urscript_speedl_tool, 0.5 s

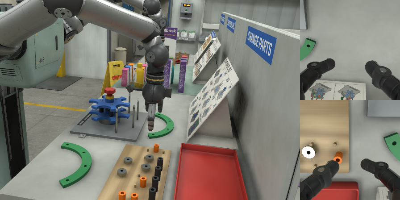R 28 394 867, -2 100 0, 9 0 100, 29, tips 0 -24 145, 23 101 131, 0 22 146, -23 101 130. L 48 321 1296, 0 100 -1, 16 1 99, 41, tips 0 30 145, 23 -102 129, 0 -28 146, -23 -100 131. Base. Camera 495, 2 34 94, 100 -6 0

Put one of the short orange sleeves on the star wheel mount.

speedl(in_tool([-0.046, -0.044, 0.072, 0.00, -0.01, -0.14]), a=5) # right
rq_move(195) # right
set_thumb([0.000, 0.000, 0.000]) # right
set_index([0.000, 0.000, 0.000]) # right
set_middle([0.000, 0.000, 0.000]) # right
set_ring([0.000, 0.001, -0.002]) # right
speedl(in_tool([0.000, 0.000, 0.000, 0.00, 0.00, 0.00]), a=5) # left
rq_move(172) # left
set_thumb([0.000, 0.000, 0.000]) # left
set_index([0.000, 0.000, 0.000]) # left
set_middle([0.000, 0.000, 0.000]) # left
set_ring([0.000, 0.000, 0.000]) # left
set_base([0.000, 0.000, 0.000])
